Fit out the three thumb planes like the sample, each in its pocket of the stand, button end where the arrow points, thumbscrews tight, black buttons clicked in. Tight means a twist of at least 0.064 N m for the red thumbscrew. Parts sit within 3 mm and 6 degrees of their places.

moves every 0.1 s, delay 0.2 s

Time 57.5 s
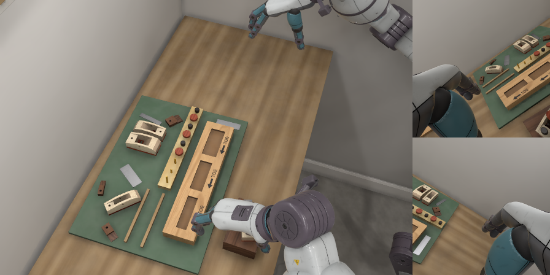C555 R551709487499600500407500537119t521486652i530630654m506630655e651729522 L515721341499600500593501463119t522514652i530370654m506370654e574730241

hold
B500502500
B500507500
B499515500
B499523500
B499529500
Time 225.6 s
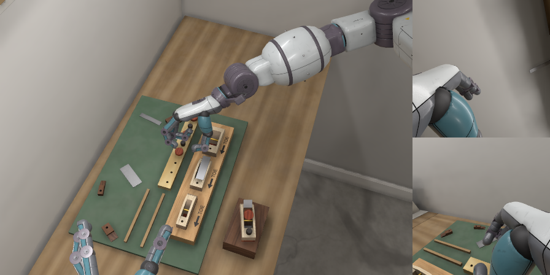C555 R481752419481578441402482508022t524529633i525587635m509554593e623691483 L464677323504483598600500496119t522514652i530370654m506370654e562762220

R468504499517488502500
R467503499516488502500
R467503499516488502500
R468505499516487501500e459497488
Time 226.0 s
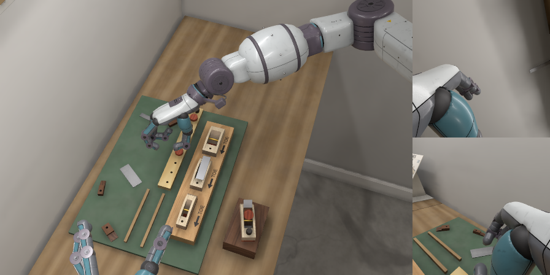C555 R466753419487591460404479484022t524529633i525587635m509554593e607691479 L464677323504483598600500496119t522514652i530370654m506370654e562762220

R468508499516487500500e457497485
R467515499515487500500e456500481
R467521499515486499500
R468528499515486498500
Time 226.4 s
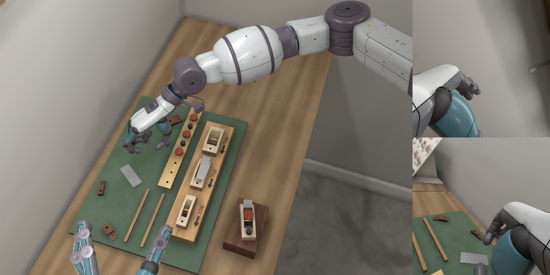C555 R455756419492597476408484464022t524529633i525587635m509554593e590691473 L464677323504483598600500496119t522514652i530370654m506370654e562762220

R469530498514487498500
R472530499513488498500
R479526499510491498500
R488520500507495499500
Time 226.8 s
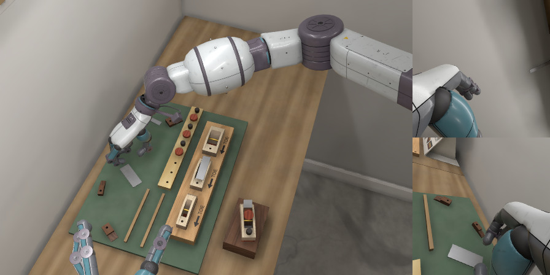C555 R442769420498600494417495445022t524529633i525587635m509554593e572695461 L464677323504483598600500496119t522514652i530370654m506370654e562762220

R495511500504498500500
R499504501
hold
hold
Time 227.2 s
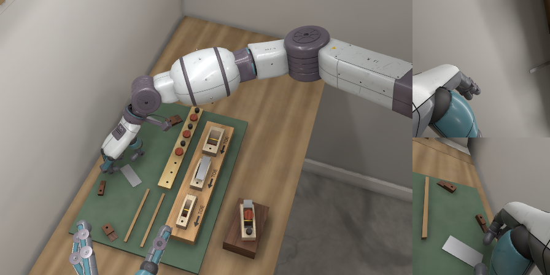C555 R439774420499600500420500441022t524529633i525587635m509554593e567697456 L464677323504483598600500496119t522514652i530370654m506370654e562762220

hold
R499501499
R500503499
R500505499e498500499
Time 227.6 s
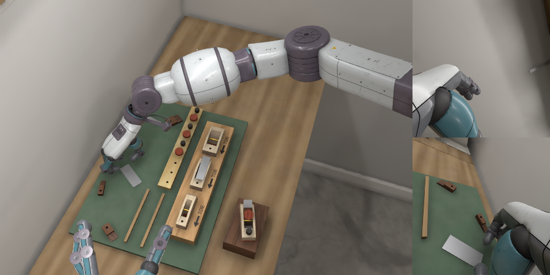C555 R439774420499600500419500441022t524529633i525587635m509554593e567697456 L464677323504483598600500496119t522514652i530370654m506370654e562762220

R500506499e498500499
R499506498
R500507498
R500506498
